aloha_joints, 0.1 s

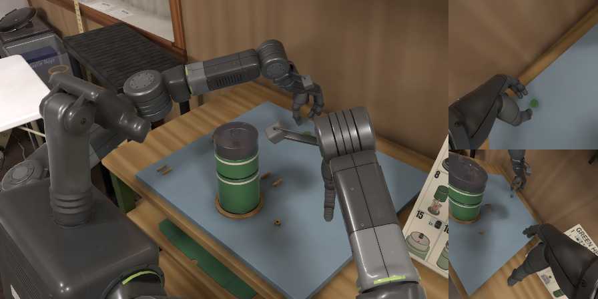R joints 146 66 -94 113 -74 81 -155, 447 -246 197, 0 0 -100, 89 45 0, 96, tips 15 -12 123, 24 106 124, 6 106 126, -10 40 66, -21 39 60. L joints 115 9 -90 46 79 -68 32, 741 58 87, -1 0 -100, -99 13 1, 32, tips 15 -24 124, 24 -71 125, 6 -71 125, -10 -40 66, -22 -39 60. Torso joints 150. Base. Camera -84 -587 745, 52 62 -59, 74 -67 -6
[2.011, 0.152, -1.573, 0.797, 1.378, -1.194, 0.564, 0.34, 0.015, -0.024, 0.124, 0.024, -0.071, 0.125, 0.006, -0.071, 0.125, -0.010, -0.040, 0.066, -0.022, -0.039, 0.060, 2.546, 1.150, -1.649, 1.979, -1.297, 1.406, -2.705, 1.00, 0.015, -0.012, 0.123, 0.024, 0.106, 0.124, 0.006, 0.106, 0.126, -0.010, 0.040, 0.066, -0.021, 0.039, 0.060, 0.150, 0.000, 0.000, 0.000]

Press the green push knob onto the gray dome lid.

[1.997, 0.117, -1.614, 0.780, 1.321, -1.196, 0.715, 0.36, 0.015, -0.022, 0.124, 0.024, -0.071, 0.125, 0.006, -0.071, 0.125, -0.010, -0.040, 0.066, -0.021, -0.039, 0.059, 2.532, 1.210, -1.656, 1.960, -1.290, 1.417, -2.804, 1.00, 0.015, -0.012, 0.123, 0.023, 0.106, 0.124, 0.006, 0.106, 0.126, -0.010, 0.040, 0.066, -0.021, 0.039, 0.060, 0.150, 0.000, 0.000, 0.000]
